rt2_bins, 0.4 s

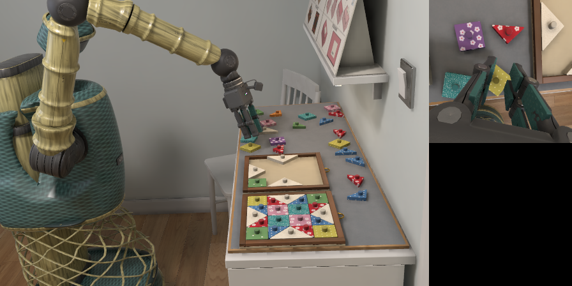R 722 -130 75, 33 -9 -94, -25 -97 0, 25. Base. Camera 905 -1588 629, -19 91 -37, 98 17 -9

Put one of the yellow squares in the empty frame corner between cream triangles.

0 129 128 109 128 128 128 199 128 128 128
